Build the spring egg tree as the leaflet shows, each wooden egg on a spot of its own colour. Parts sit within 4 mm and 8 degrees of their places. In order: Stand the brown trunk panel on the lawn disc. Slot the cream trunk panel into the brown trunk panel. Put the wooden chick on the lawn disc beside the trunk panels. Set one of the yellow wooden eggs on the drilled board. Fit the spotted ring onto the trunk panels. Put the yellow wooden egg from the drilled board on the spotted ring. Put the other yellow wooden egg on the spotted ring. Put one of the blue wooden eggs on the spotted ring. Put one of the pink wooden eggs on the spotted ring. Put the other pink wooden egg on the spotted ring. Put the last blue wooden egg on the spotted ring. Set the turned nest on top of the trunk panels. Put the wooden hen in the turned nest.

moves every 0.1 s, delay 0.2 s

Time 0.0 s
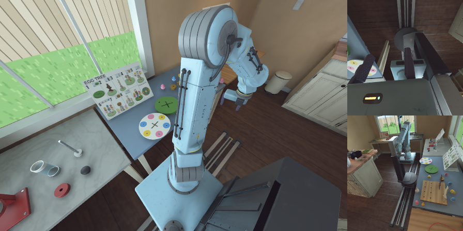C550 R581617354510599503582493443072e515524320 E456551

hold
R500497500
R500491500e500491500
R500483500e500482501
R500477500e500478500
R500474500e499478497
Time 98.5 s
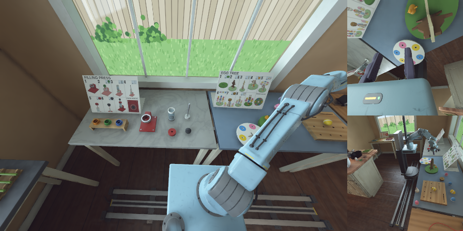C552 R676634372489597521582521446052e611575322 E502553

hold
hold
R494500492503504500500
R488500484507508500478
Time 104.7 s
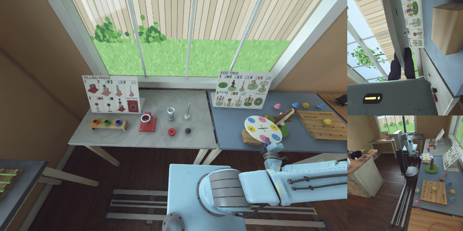C552 R637659327526508596495600493008e637577263 E502553

R519454514496509502500
R523455516495509502500
R528459520495510502500
R533466523495511502500
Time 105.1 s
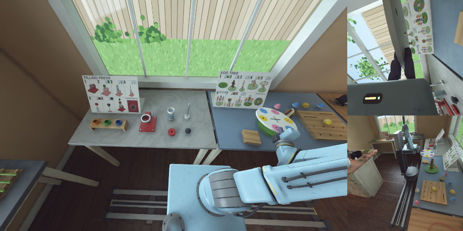C552 R644638332538517591489598486008e619551267 E502553

R539477528495511502500
R541488530495510502500
R542503530495510502500
R539516528495511501500
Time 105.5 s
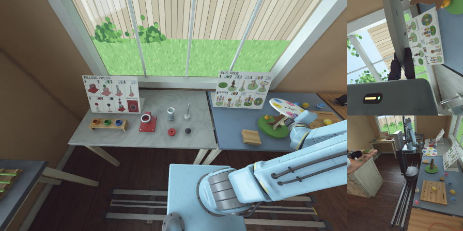C552 R658623342551526582482596480008e604538274 E502553

R526525519497508501500
R515527510498505501500
R507518502
hold
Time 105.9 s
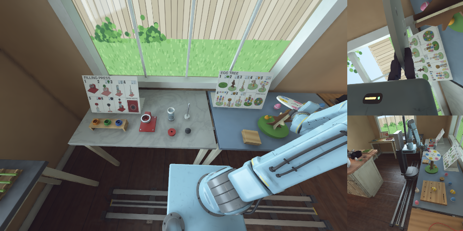C552 R673628354561534572476594477008e608544286 E502553

hold
R500500500500500499500
hold
hold
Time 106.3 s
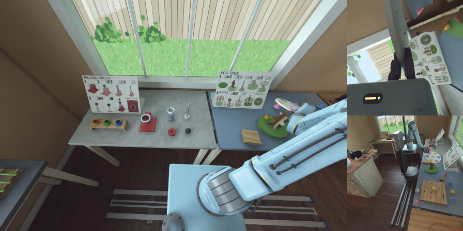C552 R675633355562535570475594476008e610547289 E502553

hold
R506504500501500499500
R511507500501499499500e512510497
R508507500501499499500e511509496
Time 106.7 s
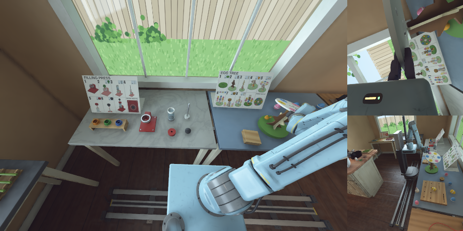C552 R675633355562534570475594476008e610547289 E502553

R502503500
R499502501
hold
R499501500
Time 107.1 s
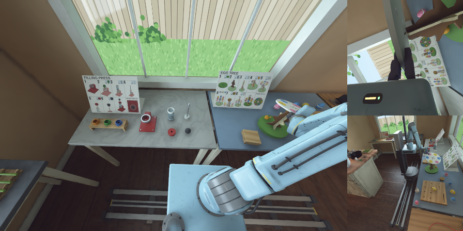C552 R678635355562533571477594477008e614550288 E502553

hold
R498501500
hold
R499501500
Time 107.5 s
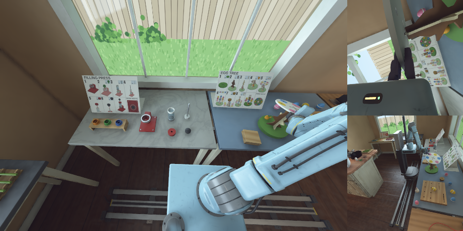C552 R678636355562532571477595477008e614551289 E502553

R500502499
R500502498
R500502497
R499502496
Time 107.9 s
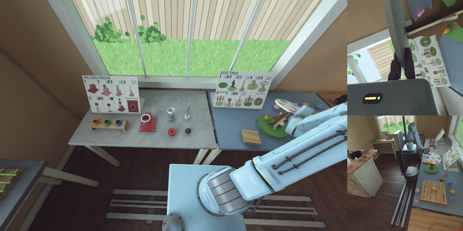C552 R677636355562532571477595477008e614551289 E502553

hold
R499503498
R500504499
R500507499500500499500
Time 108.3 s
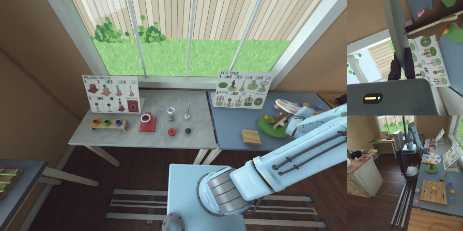C552 R677636354563531572478595478008e614551288 E502553

R499510500503500497500
R499513500506500494500
R499516499509501490500
R499518498512501488500
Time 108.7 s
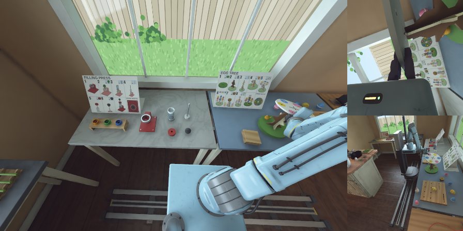C552 R677637354563526573481597482008e617554288 E502553

R499518498512500488500
R499513499506500493500
R499507499501500499500
hold
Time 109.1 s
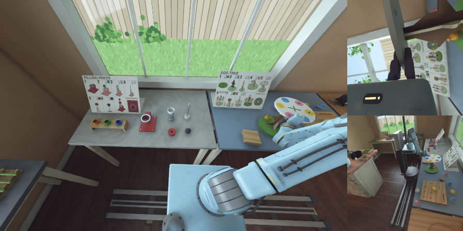C552 R677643354566500575500600500008e628569288 E502553

R500504499
hold
R500498499496500504500
R500492499494500506500
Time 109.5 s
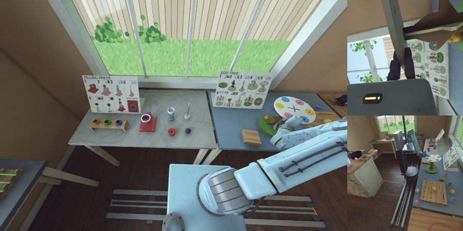C552 R677644354566496575503600502009e630571287 E502553

R500489500492501508500
R501488501491501509500
R502486502491500510500
R503485502490500510500
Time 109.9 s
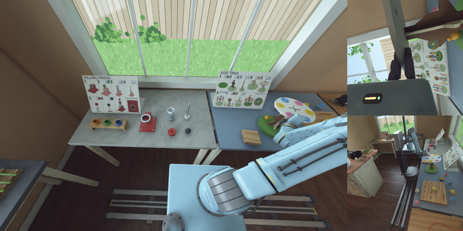C552 R677641354566507575495600495008e624563288 E502553

R502485501491500509500
R501488501493500507500
R502493500496500504500
hold
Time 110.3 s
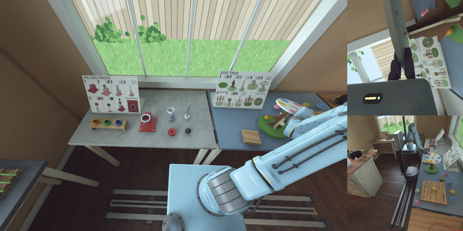C552 R678635354563528572480596480008e614551289 E502553

hold
hold
hold
hold
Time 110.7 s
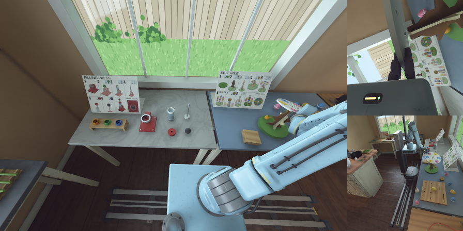C552 R678634354562533571476594477008e612549289 E502553

hold
R499500500
R498502499
R499503499
R500503500
R500502500
R499501500
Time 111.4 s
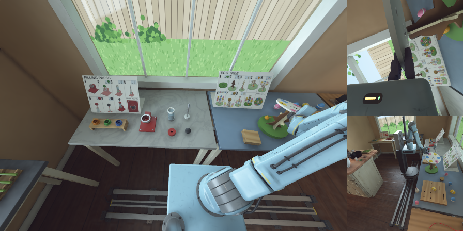C552 R678634354562533571476594477008e612549289 E502553

R499501500
R498500501
R498500501
hold
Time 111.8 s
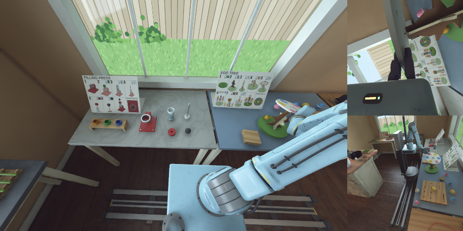C552 R678635354562533571476594477008e613550289 E502553

R499501500
R500501499e502501497
R500501498e502500496
R500500497e501500497
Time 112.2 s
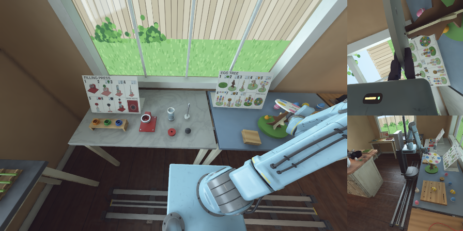C552 R677636355562533571476594477008e612550290 E502553

R499500497e500499498
Re500499499
R500501499
R500502500
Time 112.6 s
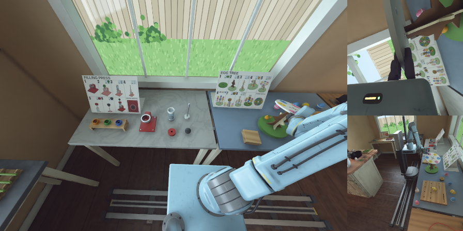C552 R677636354562533571476594477008e613550288 E502553

R500504500502500498500
R500506500504500495500
R500510500508500491500
R499512500512500489500
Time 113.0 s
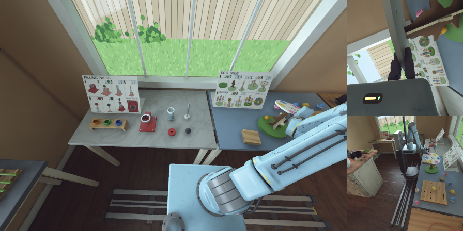C552 R677637353563532571477595478008e614551289 E502553

R499515501514500487500
R499515501513500486500
R500509500508500491500
R500503500
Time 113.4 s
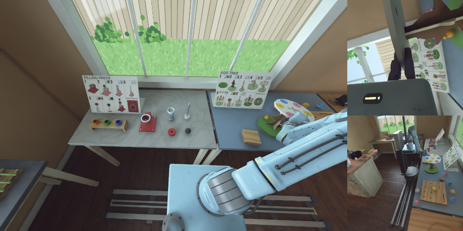C552 R676642353566510574493600493008e624563289 E502553

hold
R500500501501500500500
R500499500
R500501499
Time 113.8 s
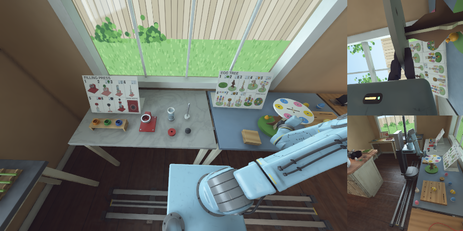C552 R676645353567500575501600500008e628570289 E502553

R500511500
R500523500e512521500
R500529500e514527500
R500530500e513529501
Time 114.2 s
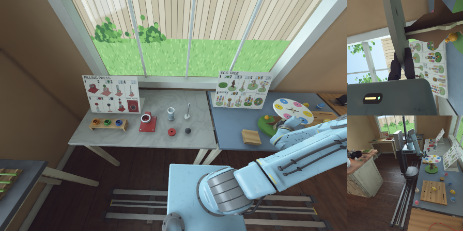C552 R677647353567499575501600500008e629571289 E502553

R499528501
R499524500
R500518499
R500512500
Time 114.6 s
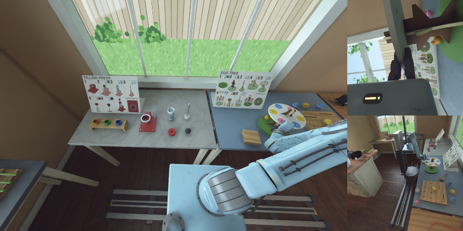C552 R676659353567499575501600500008e635583289 E502553

R500506500
R500502500
hold
hold
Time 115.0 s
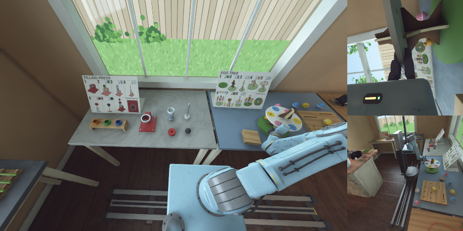C552 R676665353567499575501600501008e636589290 E502553

R500501500499500500522
hold
hold
hold
hold
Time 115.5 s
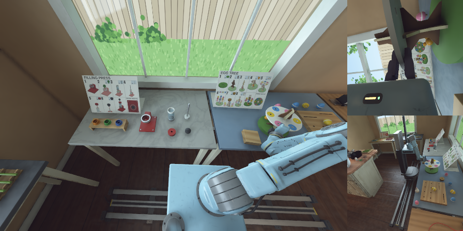C552 R676666353567499575501600500017e636589290 E502553

hold
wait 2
R500502500
R499504499
R492503491
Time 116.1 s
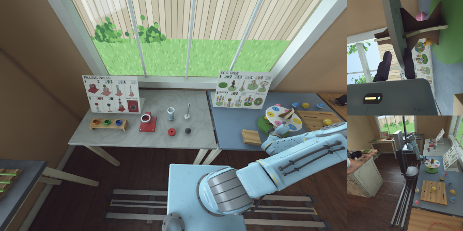C552 R676666353567499575501600500030e636589290 E502553

R484500482
R480499477
R479500476
R477498473
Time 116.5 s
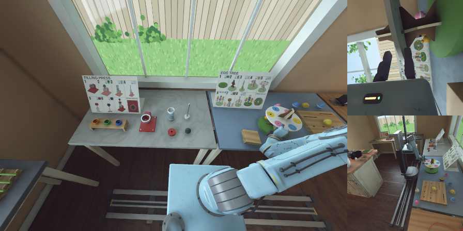C552 R672666348567499574501600500030e637589288 E502553

R475495472
R476494474
R482495480
R490497488
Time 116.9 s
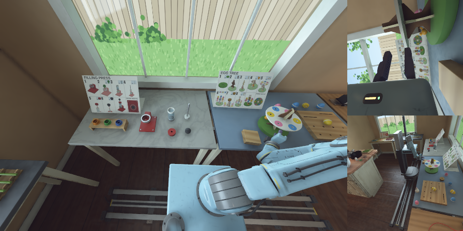C552 R661665336567500574501600500030e639588279 E502553

hold
hold
hold
R500500500 B500499500
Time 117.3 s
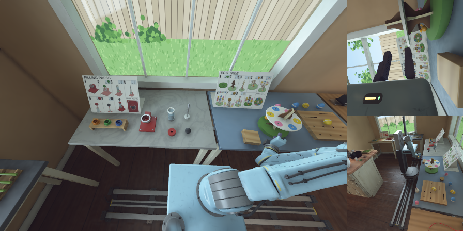C552 R657664332567499575501600500030e640587275 E502553

B500495500
B500487500
B500478500
B500469500
B500461500
